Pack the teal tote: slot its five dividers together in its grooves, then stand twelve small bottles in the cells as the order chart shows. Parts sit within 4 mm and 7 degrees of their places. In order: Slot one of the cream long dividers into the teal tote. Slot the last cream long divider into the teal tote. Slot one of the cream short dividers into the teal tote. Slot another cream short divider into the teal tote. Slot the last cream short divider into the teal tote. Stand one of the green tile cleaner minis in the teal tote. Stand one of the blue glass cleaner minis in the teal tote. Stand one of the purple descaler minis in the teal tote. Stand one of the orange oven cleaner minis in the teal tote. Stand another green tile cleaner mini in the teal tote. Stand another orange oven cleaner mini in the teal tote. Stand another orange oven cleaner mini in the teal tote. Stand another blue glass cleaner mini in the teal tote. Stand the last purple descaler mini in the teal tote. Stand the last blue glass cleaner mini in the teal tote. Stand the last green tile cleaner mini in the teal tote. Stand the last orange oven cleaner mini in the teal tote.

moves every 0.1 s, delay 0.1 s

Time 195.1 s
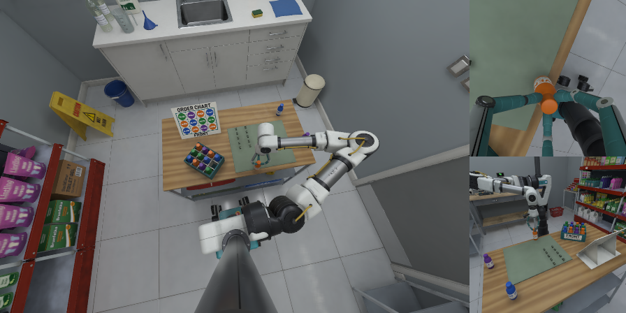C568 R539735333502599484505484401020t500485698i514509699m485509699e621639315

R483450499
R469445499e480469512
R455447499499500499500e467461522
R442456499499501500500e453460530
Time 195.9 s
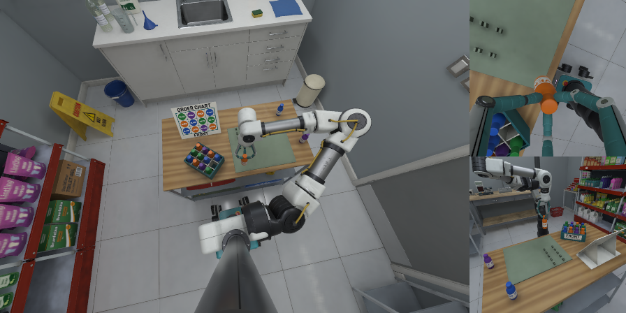C568 R510709333502598483503483402020t500485698i514509699m485509699e596618330

R425490499499502501500e433484526
R424493499499502501500e433491524
R425495499e433494520
R430497499499501501500e437498516
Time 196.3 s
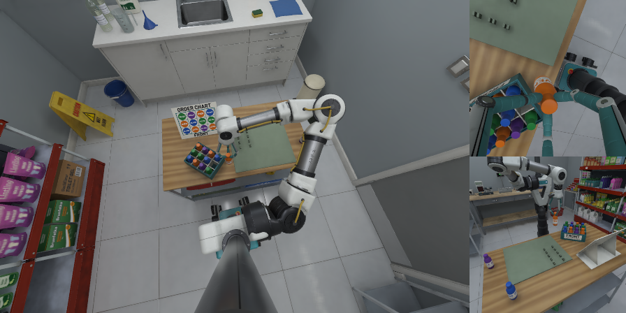C568 R490707333502598482502482402020t500485698i514509699m485509699e579614336

R437499499e443500512
R451500498e456504509
R464501499t500512497i483489493m518492494e469504506
R479501499e483503503
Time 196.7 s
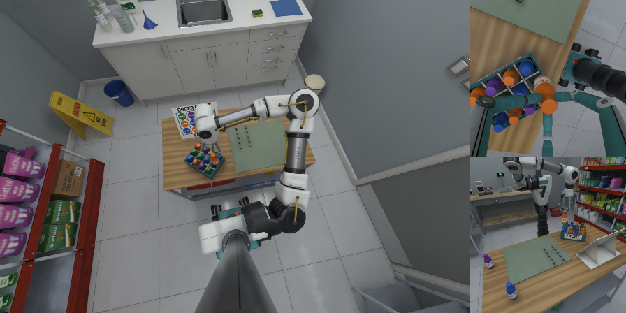C568 R470707333502598481501481402020t500485698i514509699m485509699e557613341

R490500499
hold
hold
hold
R500507499501500500500
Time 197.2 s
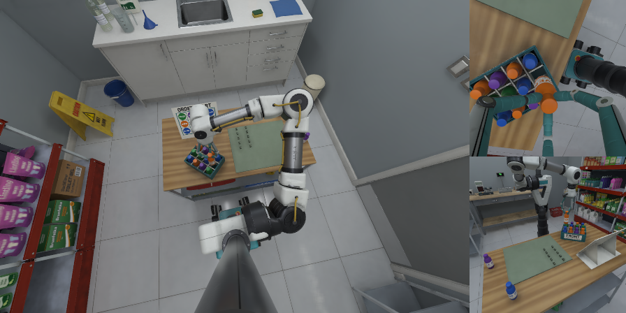C568 R467707333501598481501481402020t500484699i515508699m485509699e555613341

R500516499502500501500
R500532499503500501500e498513506
R500544499e495517508
R500551498502500500500
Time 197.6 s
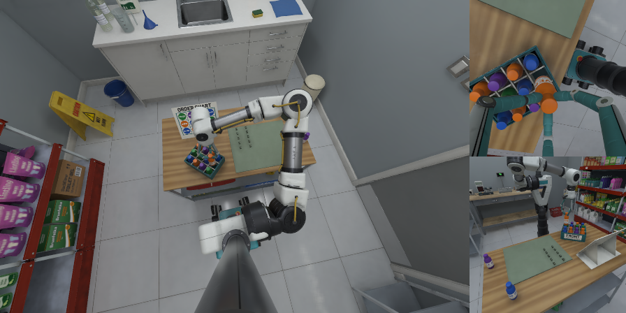C568 R467712333501598483501483402020t500484699i515508699m485509699e555615342

R500552498
R500546498
R500538498t500512496i481491493m516491494e493520507
R499528498e495515505
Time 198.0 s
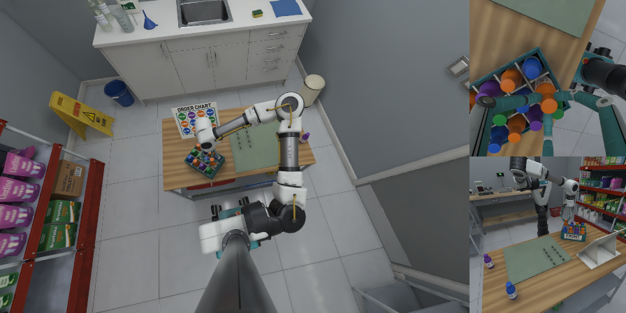C568 R467730333501599484501484401020t500484699i515508699m485509699e551624345

R499520498e497509503
R499511499
hold
R499501499
